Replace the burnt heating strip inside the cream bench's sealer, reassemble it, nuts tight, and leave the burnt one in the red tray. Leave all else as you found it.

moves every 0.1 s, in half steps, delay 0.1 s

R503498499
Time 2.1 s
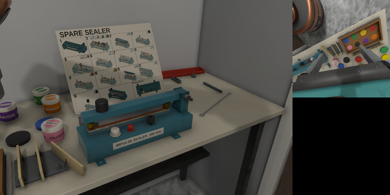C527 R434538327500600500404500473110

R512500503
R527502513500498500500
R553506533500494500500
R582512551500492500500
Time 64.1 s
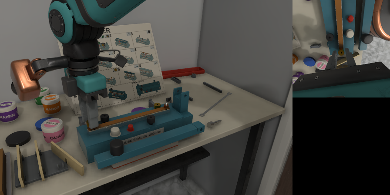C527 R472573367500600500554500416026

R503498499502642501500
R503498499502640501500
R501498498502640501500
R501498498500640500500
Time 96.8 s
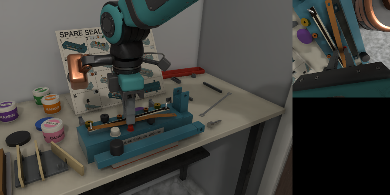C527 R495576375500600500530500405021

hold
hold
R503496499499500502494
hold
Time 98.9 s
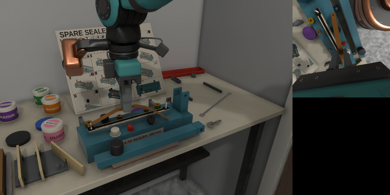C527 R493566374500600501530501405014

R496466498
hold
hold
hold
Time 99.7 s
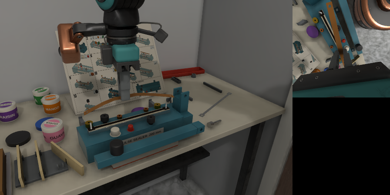C527 R492559374500600500531500405014

R514502494500484500500
R526508488500470500500
R529524485500466500500
R523540489500474500500
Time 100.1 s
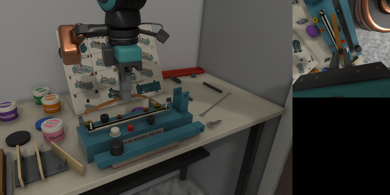C527 R494560373500600500537500407014

R514556494500484500500
R508562497
R503562499
R501554498
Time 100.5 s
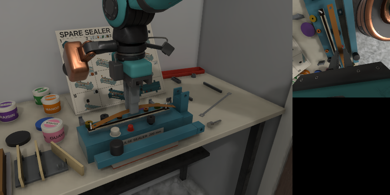C527 R497568372500600500549500413014

R501538498
R501520498
hold
R503500499500500500510
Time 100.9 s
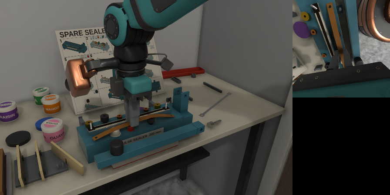C527 R497576372500600500549500413014

R503498499500500500507
hold
hold
hold
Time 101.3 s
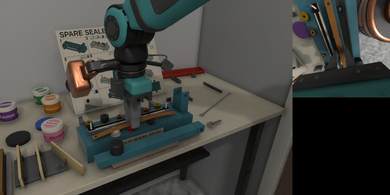C527 R497576372500600500549500413021

hold
R500486500
R500474504
R498466528
R496470549500500500490
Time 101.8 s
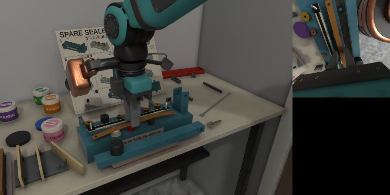C527 R497575372500600500549500413021

R495492551
R496514536
R499520515
hold
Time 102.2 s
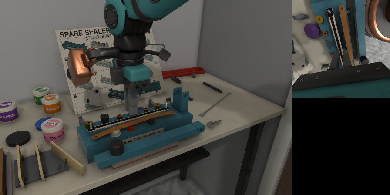C527 R496573380500600500549500413011

hold
hold
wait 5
R501506498
R501512498
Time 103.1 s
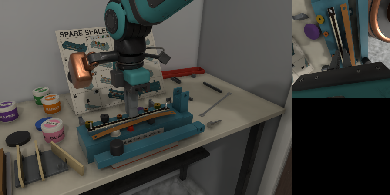C527 R496575381500600500549500413011

R501516498
R500510500
hold
R503500499
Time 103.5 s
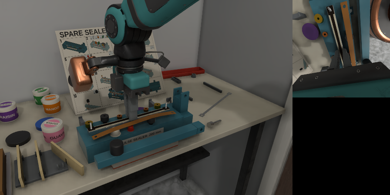C527 R496577381500600500549500413011

R503498499500500500489
hold
R501498498
hold
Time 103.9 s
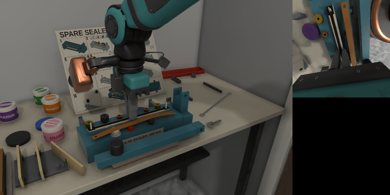C527 R496577381500600500549500413006

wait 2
R503490499
R503482499
R503472499
R501468498
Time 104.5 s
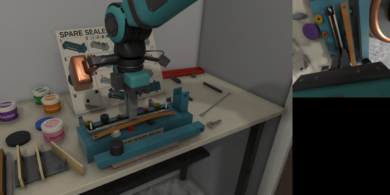C527 R496576381500600500549500413006

R501476498
R501486498
hold
hold
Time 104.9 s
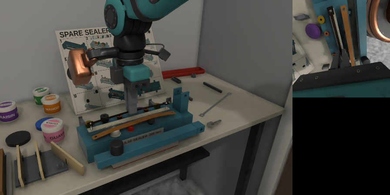C527 R496572381500600500549500413006

R501488498
R501476498
R501462498
R502456501
R507452508
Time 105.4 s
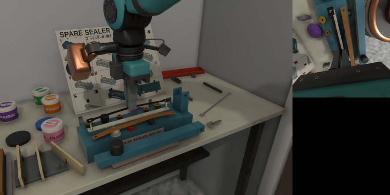C527 R496569380500600500549500413006

R514452518502502501500
R532460540505502503500
R549468564509504504500
R567480591511504505500
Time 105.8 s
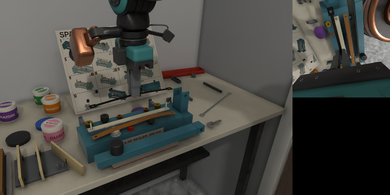C527 R498561385499600502548502412006

R577486607513506506500
R583490614515506505500
R586490615515506505500
R586488615515506505500
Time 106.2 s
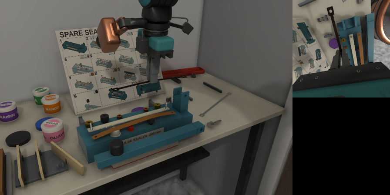C527 R511559403495600508545509411006

R585490617515506505500
R585490617515508505500
R585490617515508505500
R585488617517506506500
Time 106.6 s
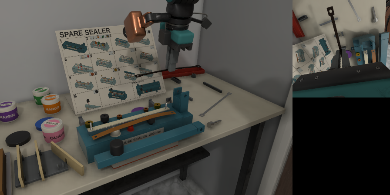C527 R525558422492598516541518411006

R584488616515506505500
R584488616517506506500
R584490616515506505500
R583492618515506505500
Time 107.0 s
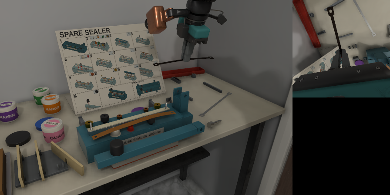C527 R539556442489596525537527411006

R576498622515506505500
R557514626517506506500
R534530628520504505500
R504552624520500505500
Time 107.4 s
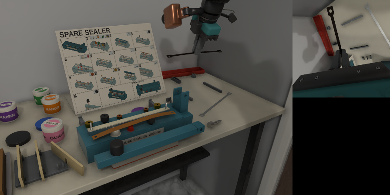C527 R551557463486593533533536413006

R478566618518498504500
R462574610517498506500
R455574601515498505500
R461560579513498504500
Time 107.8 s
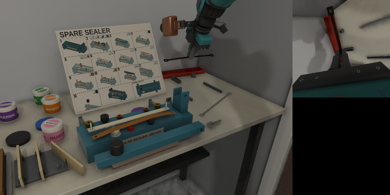C527 R549568484484589542532545417006

R470542557510498503500
R482522529505498503500
R492506512
hold
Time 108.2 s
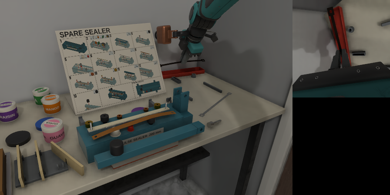C527 R544575493482587546532550419006

hold
hold
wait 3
R496498498
hold
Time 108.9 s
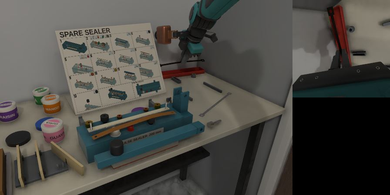C527 R544575493481587546532550419006

hold
hold
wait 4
R496512507
R492530516
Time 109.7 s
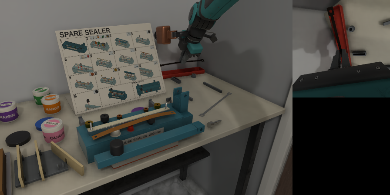C527 R544575493481587546532550419006

R489550528
R486556533
R486554533
R488548530
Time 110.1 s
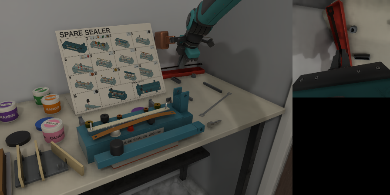C527 R542582497481587546532550419006

R491534518
R496518507
R498506499
R499500497502500501510
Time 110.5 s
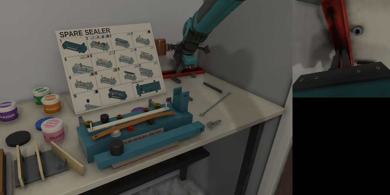C527 R540590501481587546532550419006

R498498499500500500506
hold
hold
R501498498
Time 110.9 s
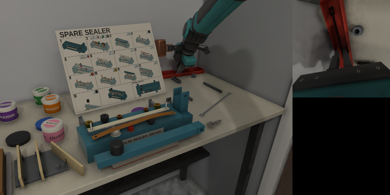C527 R540590501481587546532550419012

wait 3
R501490494
R503480490
R507464481
R512448470
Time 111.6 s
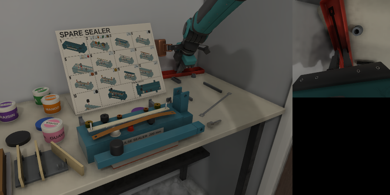C527 R541589501481587546532550419012

R524438447497496496500
R537434424492492494500
R554448397484482488500
R568460379475474483523
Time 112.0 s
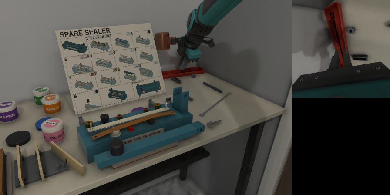C527 R544580493482588545534548419012

R577474369470468479500
R579478365467466477500
R582480364467466477500
R580480363467466477500
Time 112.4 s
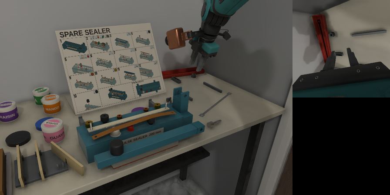C527 R556575473485595529552532421035

R582480364468468478500
R578480371468470478500
R564484396473474482500
R546488424480482486500
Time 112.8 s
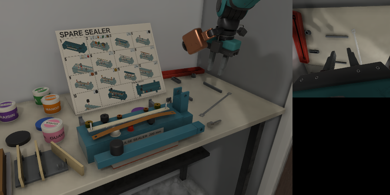C527 R570571450494599509569511429035

R525492457488490492500
hold
hold
hold
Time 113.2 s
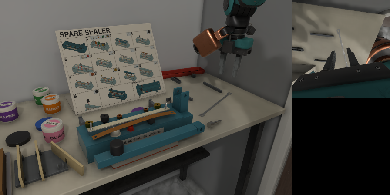C527 R576570441500600501575501434035

hold
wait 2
R490510488500500500484
R480524477
R462546459
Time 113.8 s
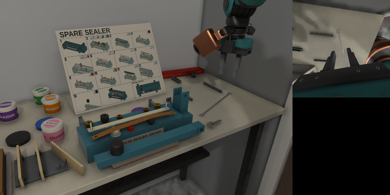C527 R576570440500600500575500434034

R452564448
R457576450
R468580465
R485572481
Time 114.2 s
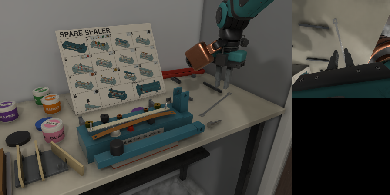C527 R569580433500600500575500434019

R493562492
R497540496
R499522497
R501508498
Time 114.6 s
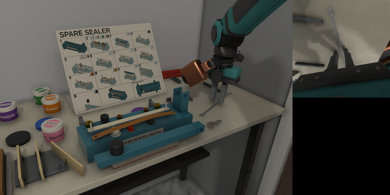C527 R567592431500600500575500434019

R501502498500498500500
R501500498500498500481
hold
hold
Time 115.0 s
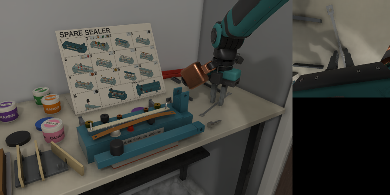C527 R567593431500600500576500435018

hold
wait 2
R500492500
R500484500
R501468498
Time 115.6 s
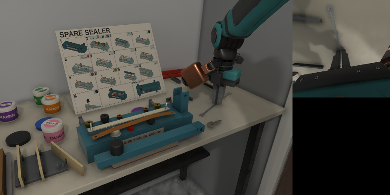C527 R567593431500600500576500435006

R499452497
R491436496500504500500
R480424495500508500500
R457412492500520500500
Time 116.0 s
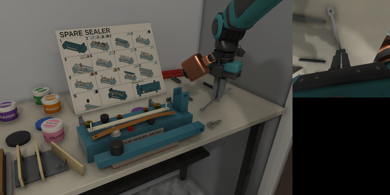C527 R566585431500600500575500434006

R435408486500530500500
R414410476500538500500
R399420464500538500500
R393438450500528500500
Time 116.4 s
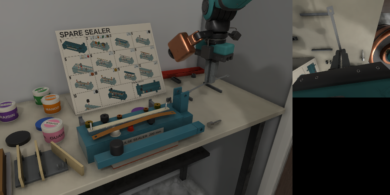C527 R555570428500600500563500422006

R388456439502518501500
R387474430
R386484422499506502500
R387490421499504502500
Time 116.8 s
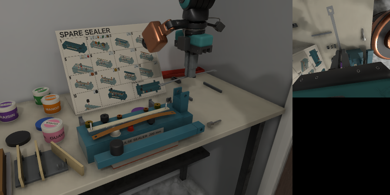C527 R536563418501600501554500416006

R387492421499506502500
R390492420
R390492420499504502500
R393492414499504502500
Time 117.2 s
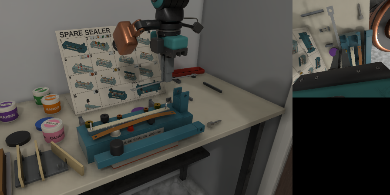C527 R517561405501600501551500414006

R397496410499506502500
R411502403
R429512403
R454528422
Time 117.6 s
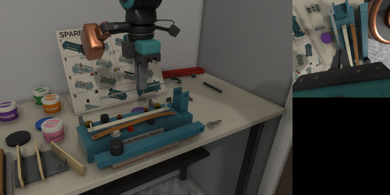C527 R500561390501600501548500412006

R473540447
R489548472
R495544488
R500532496
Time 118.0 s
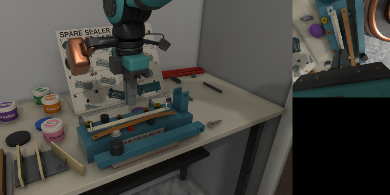C527 R495568381500600500548500412006

R501518498
hold
hold
hold
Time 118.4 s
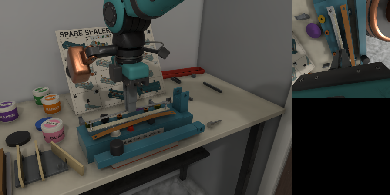C527 R495571380500600500548500413006

R503498499
hold
R504498500
R504498500
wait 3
R503500499
hold
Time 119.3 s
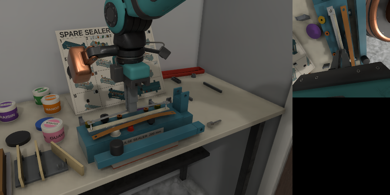C527 R496571381500600500548500413006

R501502498
hold
R499502497
hold
